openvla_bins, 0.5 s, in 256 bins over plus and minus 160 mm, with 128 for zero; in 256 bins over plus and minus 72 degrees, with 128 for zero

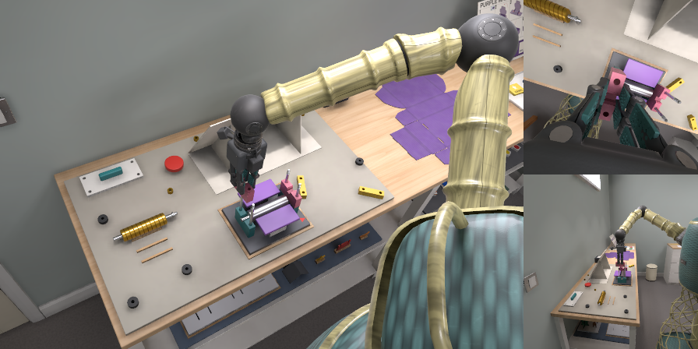R -48 17 1087, -11 62 78, 82 -39 42, 20. Base. Camera 1097, 10 -62 -78

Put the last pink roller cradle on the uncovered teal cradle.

139 136 134 128 131 131 20 128 128 128
